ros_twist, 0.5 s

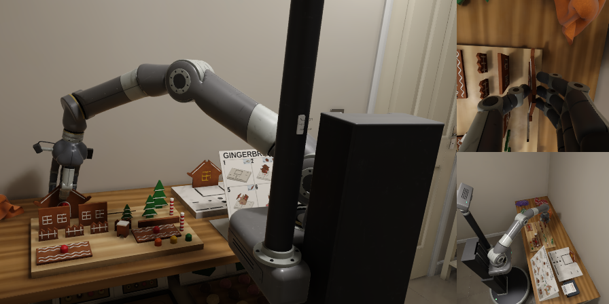R 611 548 114, 8 18 -98, 99 8 10, 10, tips 0 -17 176, 30 15 178, 0 15 178, -30 14 179. Base. Camera -630 497 594, 90 -36 -26, -35 -93 7

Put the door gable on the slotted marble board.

twist: {linear: {x: 0.000, y: 0.000, z: 0.000}, angular: {x: 0.00, y: 0.00, z: 0.00}}
gripper: {position: 0.000}
thumb: {thumb_x: 0.000, thumb_y: 0.011, thumb_z: -0.003}
index: {index_x: 0.000, index_y: -0.009, index_z: 0.000}
middle: {middle_x: 0.000, middle_y: -0.008, middle_z: 0.000}
ring: {ring_x: 0.000, ring_y: -0.009, ring_z: -0.001}
cmd_vel: {linear: {x: 0.000, y: 0.000}, angular: {z: 0.000}}
